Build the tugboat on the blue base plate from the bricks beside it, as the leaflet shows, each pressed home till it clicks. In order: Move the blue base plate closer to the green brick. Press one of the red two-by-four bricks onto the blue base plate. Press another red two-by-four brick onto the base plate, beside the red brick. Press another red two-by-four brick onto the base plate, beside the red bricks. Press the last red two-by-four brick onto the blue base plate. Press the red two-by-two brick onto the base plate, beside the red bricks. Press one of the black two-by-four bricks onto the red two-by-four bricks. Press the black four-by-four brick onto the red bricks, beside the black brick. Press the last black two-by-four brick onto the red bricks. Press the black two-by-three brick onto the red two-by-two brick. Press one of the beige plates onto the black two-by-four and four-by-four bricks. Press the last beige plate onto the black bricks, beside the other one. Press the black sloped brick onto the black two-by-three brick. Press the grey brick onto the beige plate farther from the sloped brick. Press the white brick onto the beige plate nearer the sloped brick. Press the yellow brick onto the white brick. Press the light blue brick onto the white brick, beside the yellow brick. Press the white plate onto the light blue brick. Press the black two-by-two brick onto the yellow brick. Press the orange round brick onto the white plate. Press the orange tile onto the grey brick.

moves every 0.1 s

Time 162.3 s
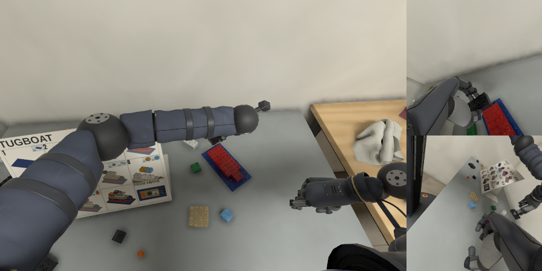C553 R572637288500600500401500514022t517521606i517572607m506543574r490540566l479539559e636537243 L511636351500600503557503418026t515473624i524433625m506433625r490457556l478459551e449575305

L499537499e503532487
L500531500e504524489
L500525500e503519491
L499518500e502516492
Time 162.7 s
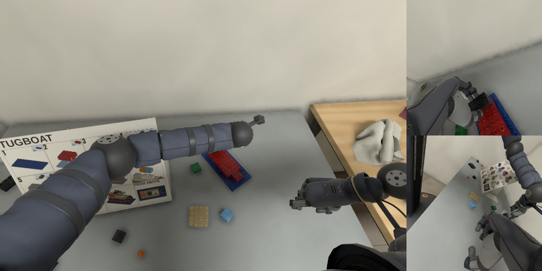C553 R572638288500600500401500514022t517521606i517572607m506543574r490540566l479539559e635537243 L511649351500600503557503418026t516473624i524432625m505433625r490457556l478459551e451587300

L499513499e501512494
L500507499t501472490m500515494e501506497
L500502500e500502499
hold
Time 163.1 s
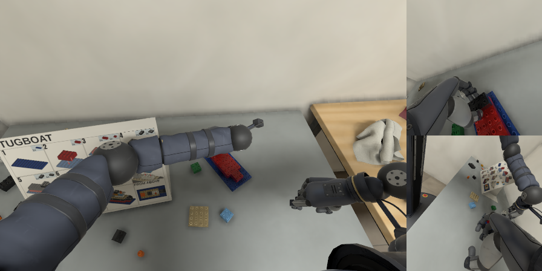C553 R572637288500600500401500514022t517521606i517572607m506543574r490540566l479539559e635537243 L511651351500600503557503418026t515473624i524433625m506433625r490457556l478459551e451590298

hold
L499501499
L499502498500500501500
L499503499
L500503500
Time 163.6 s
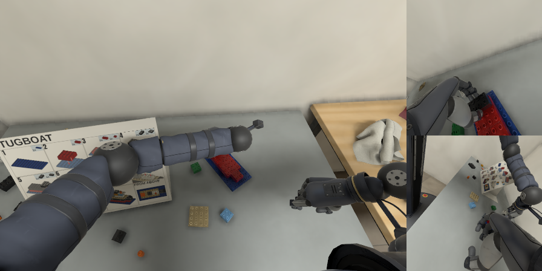C553 R572637288500600500401500514022t517521606i517572607m506543574r490540566l479539559e636537243 L511652350499600503557503418026t515473624i524433625m506433625r490457556l478459551e452590298

L501502499
L501501499
L501501500
L500501502
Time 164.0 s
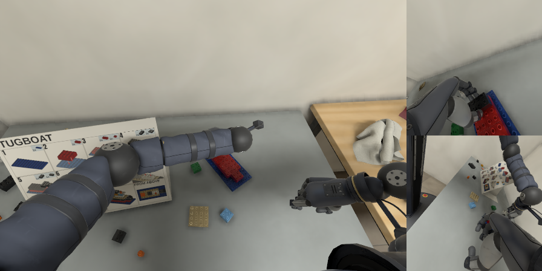C553 R572637288500600500401500514022t517521606i517572607m506543574r490540566l479539559e636537243 L511653350499600504557503418026t515473624i524433625m506433625r490457556l478459551e452590298

L499501502
L497501501
L497501499
L498501498
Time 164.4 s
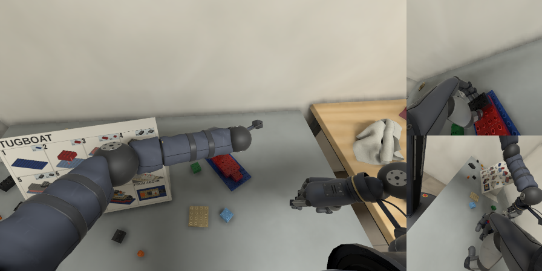C553 R572637288500600500401500514022t517521606i517572607m506543574r490540566l479539559e635537243 L511653350499600504557503418026t515473624i524433625m506433625r490457556l478459551e451590298

L500501498
L502501498
L501501499
L500502501
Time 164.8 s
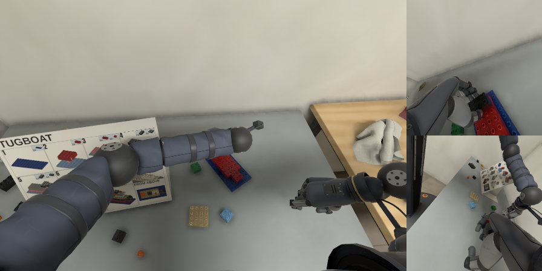C553 R572637288500600500401500514022t517521606i517572607m506543574r490540566l479539559e635537243 L511653350499600504557503418026t515473624i524433625m506433625r490457556l478459551e452591298

L499505502
L499507501
L499510500
L499513501
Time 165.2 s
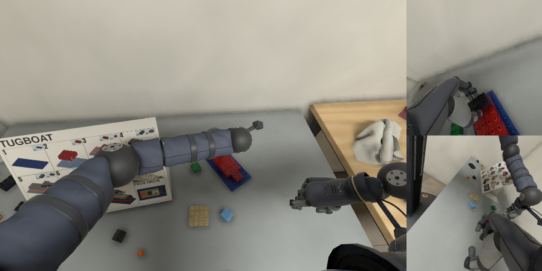C553 R572637288500600501401500514022t517521606i517572607m506543574r490540566l479539559e636537244 L511653351499600504557504418025t515474624i524433625m506433624r490457556l478459551e452591298

L499515501
L499514500t503470489i498513496m500513495
hold
L499513500
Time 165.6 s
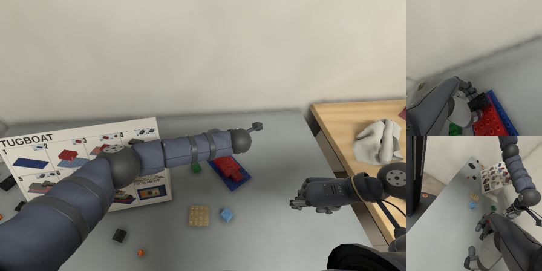C553 R572637288500600501401500514022t517521606i517572607m506543574r490540566l479539559e636537244 L511655351499600504557504418025t514473624i524433625m506433624r490457556l478459551e453592298

hold
hold
L499505500t502485496i499507498m500507498
L499498500t500501500i500501500m500501500
L499498501t500502500i500499500m500499500
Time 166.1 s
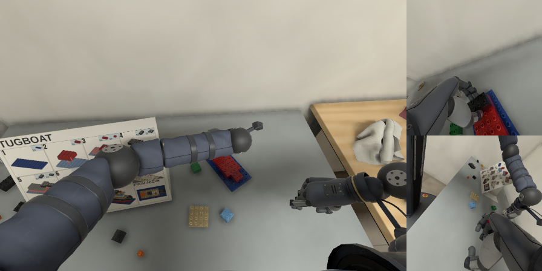C553 R572637287500600500401500514022t517521606i517572607m506543574r490540566l479539559e635537243 L511654350499600503557503418028t515476624i524432625m506432624r490457556l478459551e452591297

L499498500t500502500i500498500m500498500
Lt500502500i500496500m500496500
L500498500t500507500i500493500m500493500r500501502l500501501
L500495501t500506500r500503503l501503503
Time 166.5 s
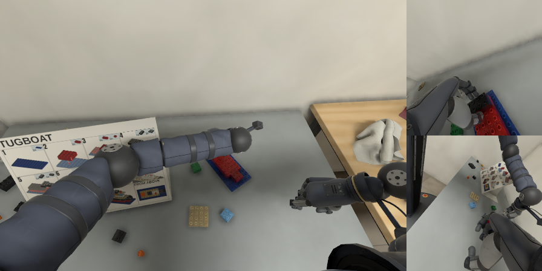C553 R572637288500600500401500514022t517521606i517572607m506543574r490540566l479539559e636537243 L511653350499600504557503418038t515480624i524427625m506427624r490458557l478459551e452591297

L500491500500501500500r500501505l500502505
L499486498500502500500r500501503l500501503
L499483497500504500500r500499505l500500502e492490506
L499484495500505500500m500500501r500501505l500499503
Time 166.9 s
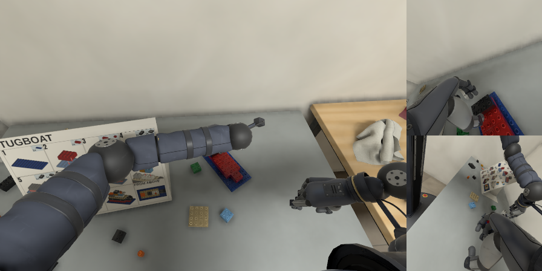C553 R572638288500600500401500514022t517521606i517572607m506543574r490540566l479539559e636537243 L511647349499600504553504415043t515483624i524424625m506424625r490459562l478461556e449589299

L498487494500505500500r500501505
L499493496l500499503
L500498499500501500500
L500500500l501500501
hold
Ll501501500
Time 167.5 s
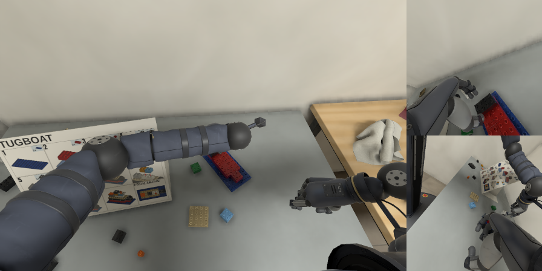C553 R572638288500600500401500514022t517521606i517572607m506543574r490540566l479539559e635537243 L510644348499600504550504413043t515483624i524424625m506424625r490460566l479460559e446587300

Lt500503501i499496502m499504498l500501500
Lt500512502i496486502m499518488
Lt500521501i495478501m499530468
Lt501522499i493477498m500526458
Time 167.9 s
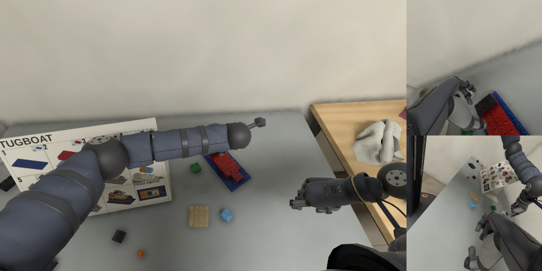C553 R572638288500600500401500514022t517521606i517572607m506543574r490540566l479539559e635537243 L510644348499600504550504413056t515498626i520406627m505449604r490460566l478461559e446587300

Lt500518497i494484496m501514463
Lt500510497m501503484
Lm501501493
Lm500500497
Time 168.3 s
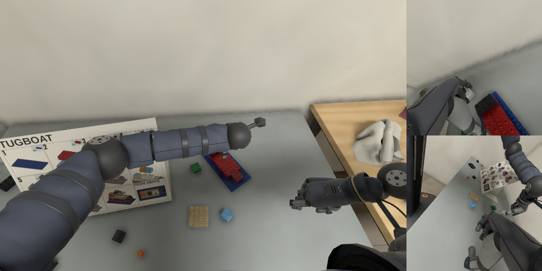C553 R572638288500600500401500514022t517521606i517572607m506543574r490540566l479539559e636537243 L510644348499600504550504413071t515512623i515395624m506457577r490460566l478461559e446587300

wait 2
Lm500500499
hold
L499500500500501500500t500494502i500506502
L494497494500504500500t500485501i500517500
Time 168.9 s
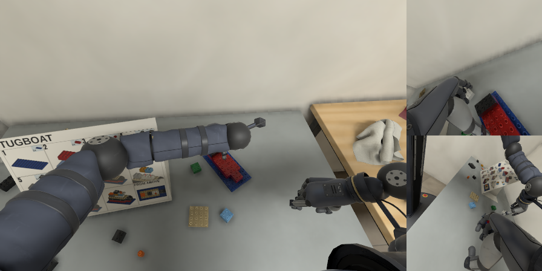C553 R572638288500600500401500514022t517521606i517572607m506543574r490540566l479539559e635537243 L510644347499600504548504413067t515509624i515397624m506457574r490460566l478461559e446587300

L487494485500508500500t500484498i500517497
L481492478500512500500t500488497i500513494
L477491473499516500500t501491491i501512483
L476490472499518500500t501489485i501511486e456492497
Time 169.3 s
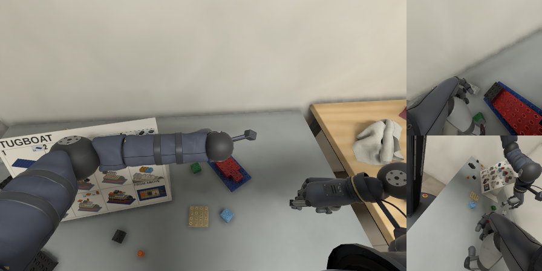C553 R572638288500600500401500514022t517521606i517572607m506543574r490540566l479539559e636537243 L501641337500600504530503405038t515492619i516420613m506457574r490460566l478461559e431587299

L478490473499518500500t501490486i501510490e457489496
L479491474499518500500t500490491i500503498e460488494
L480492475499518500500t500496497i500503500
L480491477499518500500t500497499
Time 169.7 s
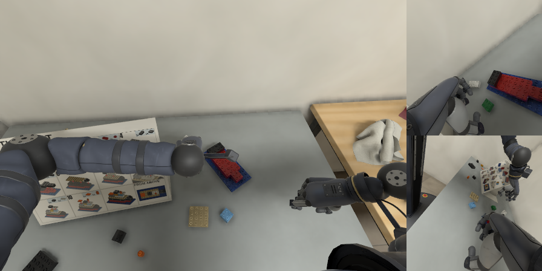C553 R572638288500600500401500514022t517521606i517572607m506543574r490540566l479539559e635537243 L492636326501600503502503400025t516481607i516426608m506457574r490460566l478461559e413582297

L480492477499518500500i500503499
L480492477499518500500t500500499i500501500
L481492478499518501500t500499499i500502499
L482492478499518501500t501499500i500499500
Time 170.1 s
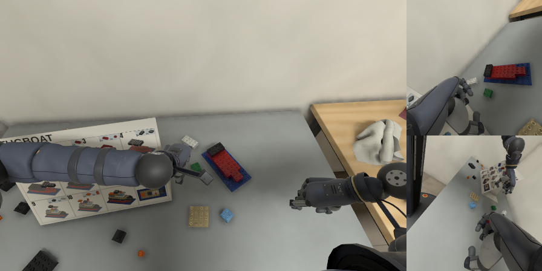C553 R572638288500600500401500514022t517521606i517572607m506543574r490540566l479539559e636537243 L484633316501600502474502403023t516480606i517428607m506457574r490460566l478461559e398577290

L481492478499518500500t500499500e467481481
L481493478499518500500e467480479
L480493479499518500500e469481476
L480493479499518500500e469482473
